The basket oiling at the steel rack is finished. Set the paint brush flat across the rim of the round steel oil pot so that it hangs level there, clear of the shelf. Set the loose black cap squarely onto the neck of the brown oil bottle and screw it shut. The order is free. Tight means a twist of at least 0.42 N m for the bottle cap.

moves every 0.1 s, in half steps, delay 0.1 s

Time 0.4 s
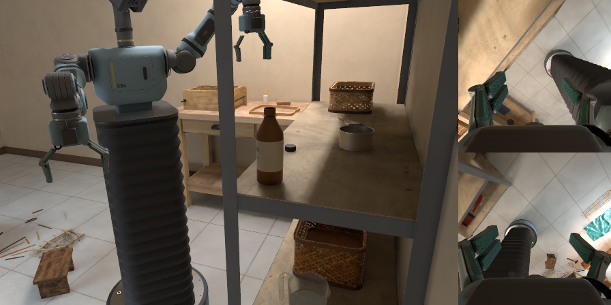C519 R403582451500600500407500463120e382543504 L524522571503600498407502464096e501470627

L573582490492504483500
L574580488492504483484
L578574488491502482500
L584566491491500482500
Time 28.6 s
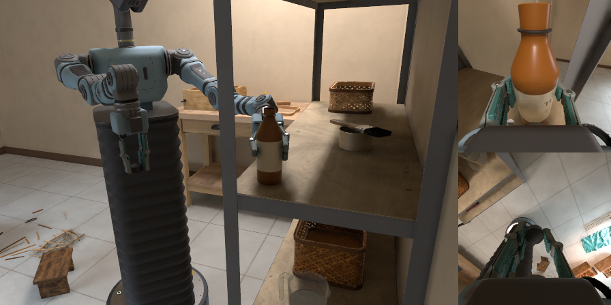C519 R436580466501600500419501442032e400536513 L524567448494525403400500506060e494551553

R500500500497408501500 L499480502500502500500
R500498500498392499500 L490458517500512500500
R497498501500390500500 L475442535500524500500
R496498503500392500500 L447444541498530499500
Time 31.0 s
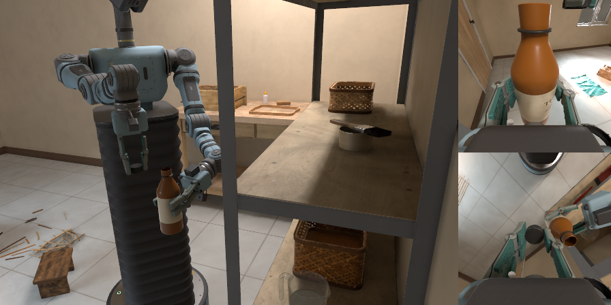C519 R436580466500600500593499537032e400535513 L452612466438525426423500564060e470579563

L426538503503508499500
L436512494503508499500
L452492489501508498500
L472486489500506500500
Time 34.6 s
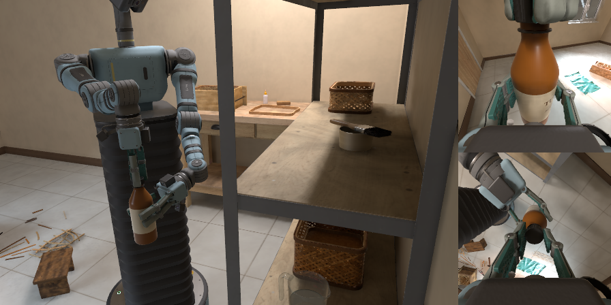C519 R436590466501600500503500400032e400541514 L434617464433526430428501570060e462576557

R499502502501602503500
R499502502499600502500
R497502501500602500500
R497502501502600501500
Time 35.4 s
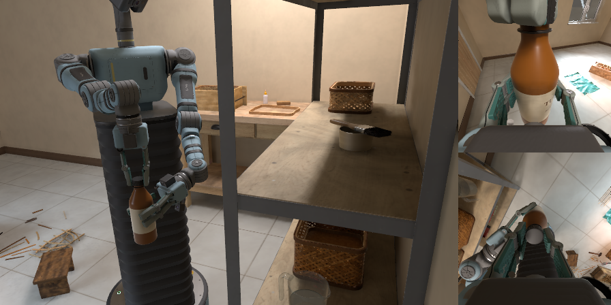C519 R436590466501600500400501502032e400541514 L434617464433526431428500570060e462576557

R498500504502600501500
R498500504502600501500
R498500504502600501500
R498500504502600501500
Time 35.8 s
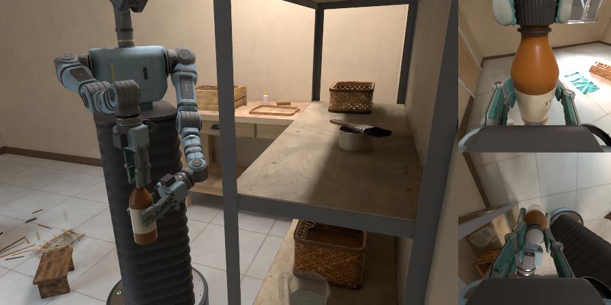C519 R436590466501600500423501563032e400542514 L434617464433526431428500570060e462576557

R498500504502598501500
R499500502502594501500
R499500502502586501500
R500500500500572500500
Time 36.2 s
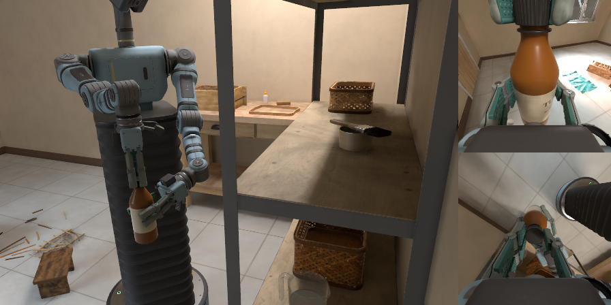C519 R436590466500600500480500598033e400541514 L434616464431526432430500571060e463575556

R500500500500544500500
hold
R499500502498506499500
hold
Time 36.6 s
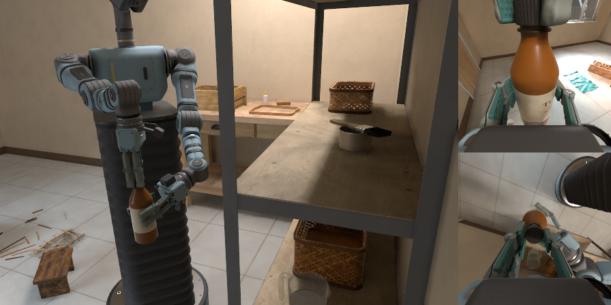C519 R436590466500600501505499600032e400540514 L434616464432526432429501571060e462575557

hold
R500502500500504500518
hold
R498500499
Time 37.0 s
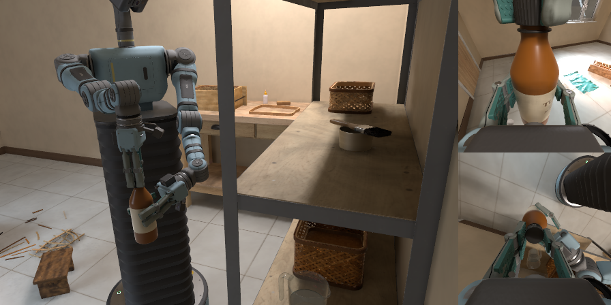C519 R436590466500600501505499600036e400541514 L434616464432526431429501570060e462575557

L499500502
R499494502500502500515
R501480503
R502462501 L504498502
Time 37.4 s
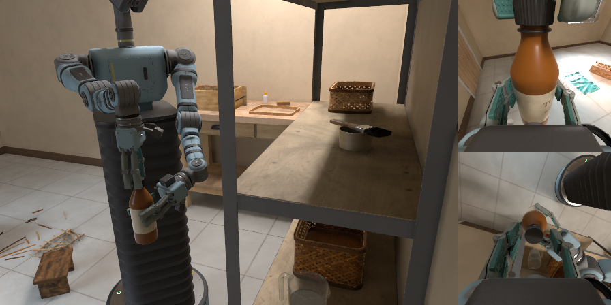C519 R435589466500600501507499600064e400541514 L434617464433526431428500570060e462576557

R499454502 L526496506
R499458502 L552488507500498500500
R499472502 L571468500
R499490502500500500500 L578448488
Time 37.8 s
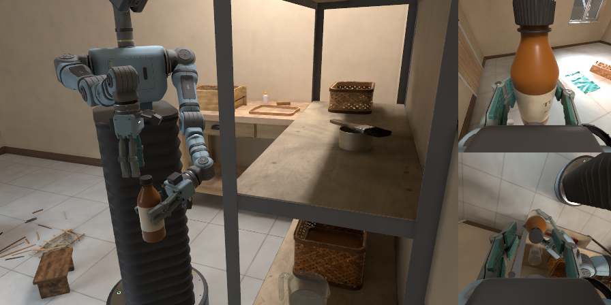C519 R435580466501600500507500600065e400536513 L442615465434527430427500569060e465576558

L572430479
L565418471500498500500
L554412470
R499500502 L547408471
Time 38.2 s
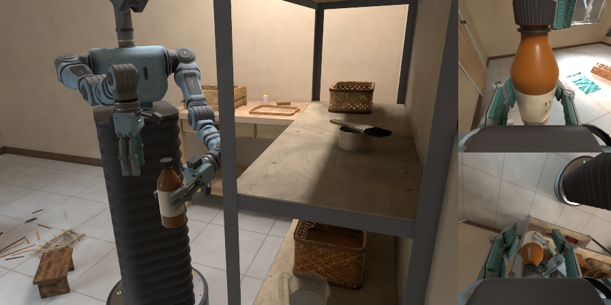C519 R435580466501600500507500600065e400536513 L459597459434527430427499568060e475568554

L544406477
L542404482
L539402487499500502500
R499498502 L537398493
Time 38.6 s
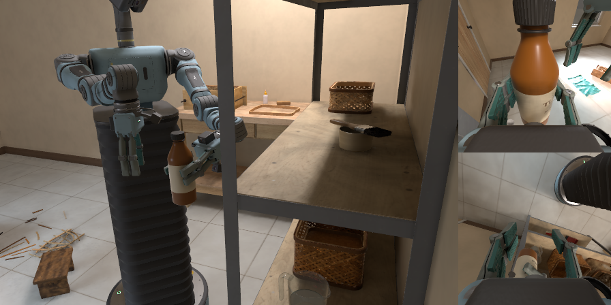C519 R436580466501600500507500600065e400536513 L468577455434527430427499568060e482558550

L535398501497502501500
L535400510497504501500
L540402519
L543410527498504499500
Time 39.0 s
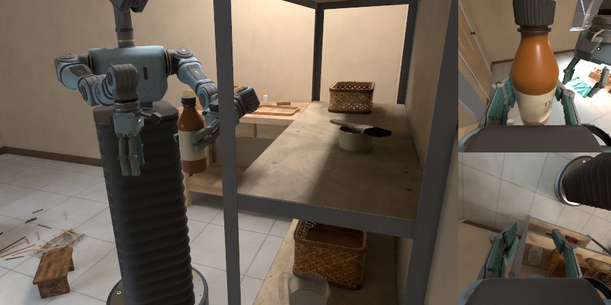C519 R435580466501600500507500600065e400536513 L476555456433527431428499569060e488550549

L554416535
L564428537499498502500
L578446528499488502500
L588466510497478501500
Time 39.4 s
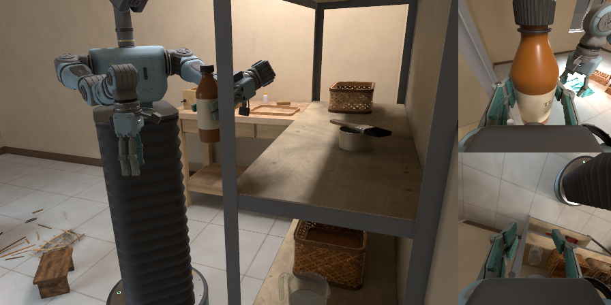C519 R435580466501600500507500600065e400536513 L488541463434526430427499569060e494544551

L588490491497468501500
L583510475500462500500
L573528468500462500500
L567540465500460500500
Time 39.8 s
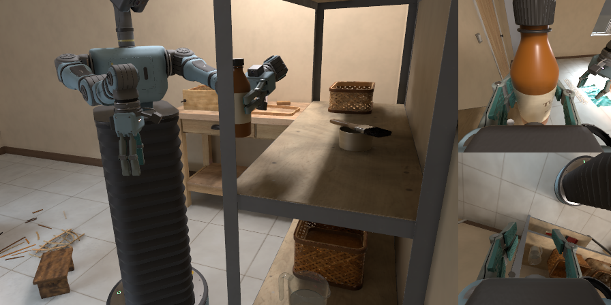C519 R436580466501600500507500600065e400536513 L508541459453526415412499548060e500542555

L562550467500460500500
L556554471501464498500
L538540480501474498500
L520526490500484500500
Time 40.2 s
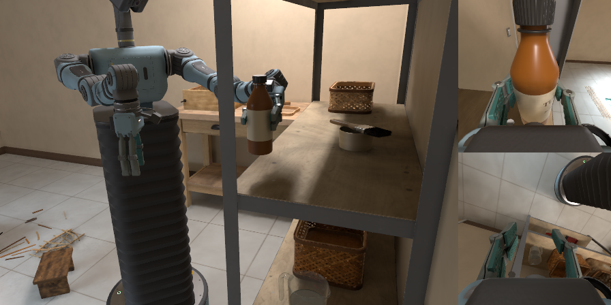C519 R436580466501600500507500600065e400536513 L519550453473526407404499527060e499545555

L508512497500492500500
hold
hold
hold
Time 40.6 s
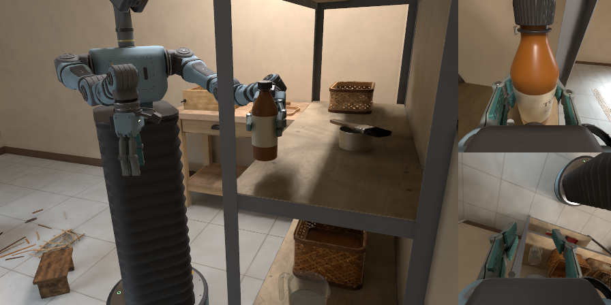C519 R436580466501600500507500600065e400536513 L521553452478526406403499522060e499547555

hold
L497498501
hold
L496498503
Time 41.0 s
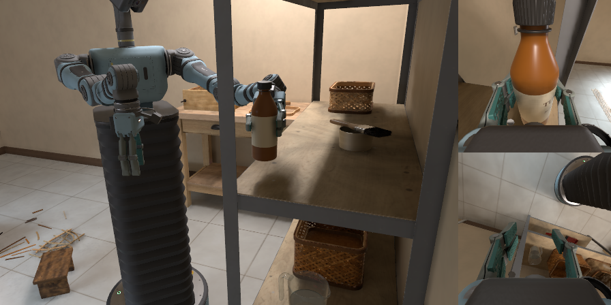C519 R436580466501600500507500600065e400536513 L521553452478526406403499522060e498547555

hold
hold
hold
L505506489500492500500
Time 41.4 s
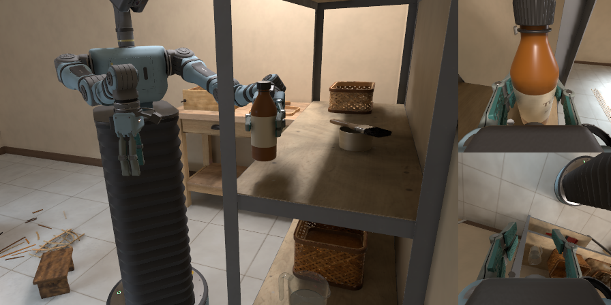C519 R435580466501600500507500600065e400536513 L521553453478526406403499522060e498548555

L513518477500482500500
L513540477500478500500
L510556483500480500500
L506552492500486500500
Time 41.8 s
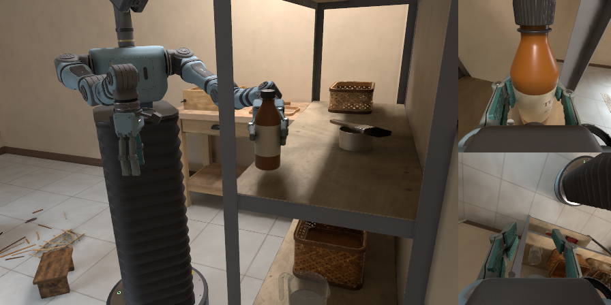C519 R435580466501600500507500600065e400536513 L523559448490526404401499511060e496548554

L503536499
L501522503
L499510502
L499504502
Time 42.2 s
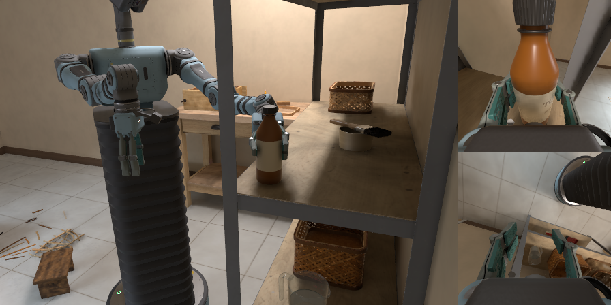C519 R436580466501600500507500600065e400536513 L524567448494525403400499506060e494551554

hold
hold
L500500500
hold
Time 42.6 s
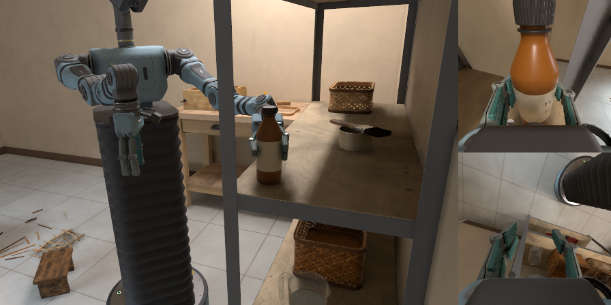C519 R435580466501600500507500600065e400536513 L524567448494525403400500506060e494551554

hold
L500502500500498500522
hold
hold
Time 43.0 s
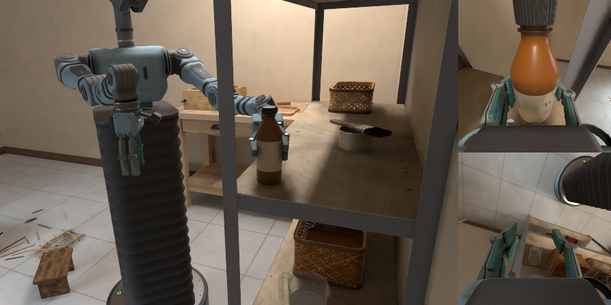C519 R435580466501600500507500600065e400536513 L524567448495525403400499505072e494552554

hold
L499498502500502500516
L498496508
L501492516
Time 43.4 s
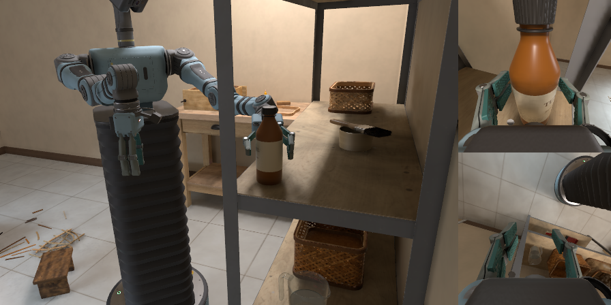C519 R435580466501600500507500600065e400536513 L524567448494525403400500506098e494552554

L503488530
L506482545499502502500
L513472557496510509500
L524460562492520516500
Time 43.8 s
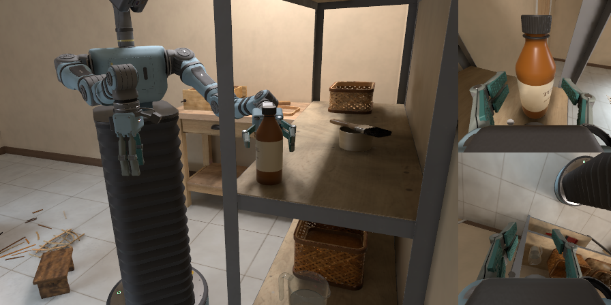C519 R435580466501600500507499600065e400536513 L525564455493525404400498507098e495559559

L529450551488524521500
L528442540484522524500
L522450533486516520500
L514460527489512515500
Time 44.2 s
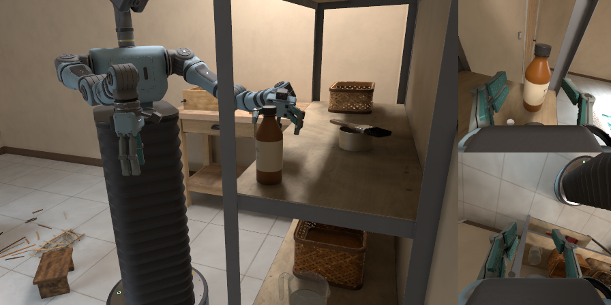C519 R436580466501600500507500600065e400536513 L531553466475514404404484523098e505555565

L507478514492508507500
L502492505
hold
L498500499
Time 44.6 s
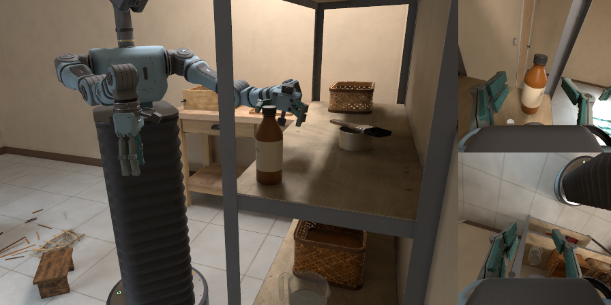C519 R435580466501600500507500600065e400536513 L532549469470509405406481528098e508551566

hold
hold
hold
hold
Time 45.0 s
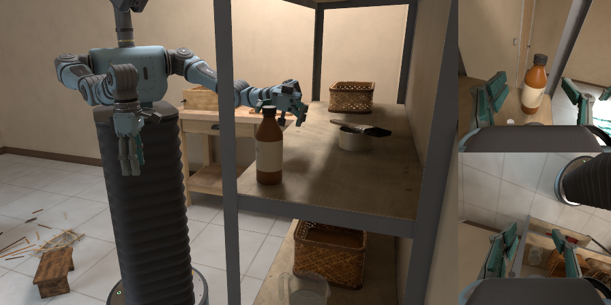C519 R435580466501600500507500600065e400536513 L532549468470509405406481528098e508551566

hold
hold
hold
hold
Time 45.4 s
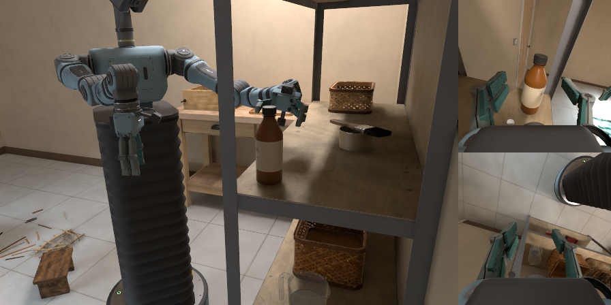C519 R435580466501600500507500600065e400536513 L532549468470509405406481528098e508551566

done
